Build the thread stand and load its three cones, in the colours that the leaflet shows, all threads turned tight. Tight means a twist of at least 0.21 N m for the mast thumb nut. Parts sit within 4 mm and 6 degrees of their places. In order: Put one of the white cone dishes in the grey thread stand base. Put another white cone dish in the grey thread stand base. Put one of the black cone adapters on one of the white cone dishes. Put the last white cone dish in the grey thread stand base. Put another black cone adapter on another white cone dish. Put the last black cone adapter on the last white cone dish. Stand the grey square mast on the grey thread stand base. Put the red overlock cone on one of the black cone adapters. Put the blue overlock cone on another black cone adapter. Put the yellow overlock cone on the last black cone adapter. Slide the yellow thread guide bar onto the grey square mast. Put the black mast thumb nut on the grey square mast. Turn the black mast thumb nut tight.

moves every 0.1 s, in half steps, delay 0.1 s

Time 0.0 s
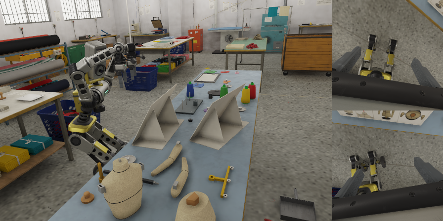C521 R428596617500600500497500400110e363571611 L433607703500600500497500400110e399567765

hold
R500498500 L500498500
R500490500e500490500 L500490500e500490500
R500480500e500478500 L500480500e500478500
R500470500e500468500 L500470500e500468500
R500462500e500462500 L500462500e500462500
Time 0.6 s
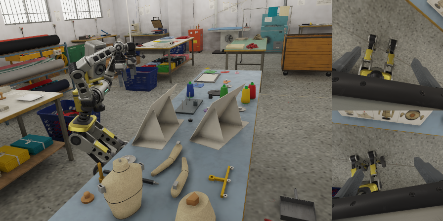C521 R428593617500600500497500400110e363566611 L433604703500600500497500400110e399563765

R500454500e502458502 L500454500e500458498
R500446500e504456504 L500446500e500458496
R500452500e502458502 L500452500e500458498
R500460500e500458500 L500460500e500458500
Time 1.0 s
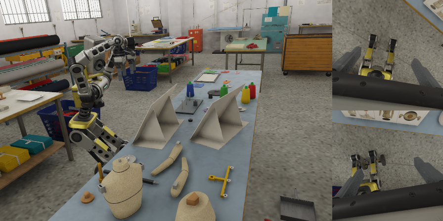C521 R428582617500600500497500400110e363557612 L433593703500600500497500400110e399554765

R500462500e498458500 L500462500e500458502
R500458500e500458500 L500458500e500458500
R500458500e500458500 L500456500e500458500
R500458500e500458500 L500456500e500458500
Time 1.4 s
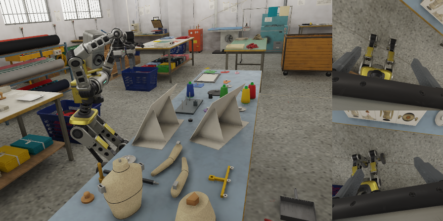C521 R428573617500600500497500400110e363548612 L433584704500600500497500400110e398545765

R500460500e500458500 L500460500e500458500
R500458500e500458500 L500460500e500460500
R500460500e500460500 L500460500e500460500
R500458500e500460500 L500458500e500460500
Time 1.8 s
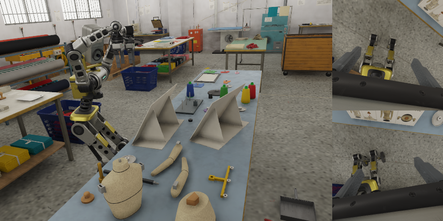C521 R428564617500600500497500400110e363539612 L433575703500600500497500400110e398536765

R500460500e500460498 L500462500e500460500
R500460500e500460500 L500462500e500460500
R500460500e500460500 L500460500e500460500
R500460500e500460500 L500458500e500460500
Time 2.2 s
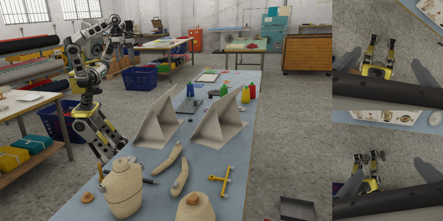C521 R428555617500600500497500400110e363530612 L433566703500600500497500400110e398527765

R500462500e500460500 L500460500e500460500
R500462500e500460500 L500462500e500460500
R500462500e500460500 L500462500e500460500
R500460500e500460500 L500460500e500460500
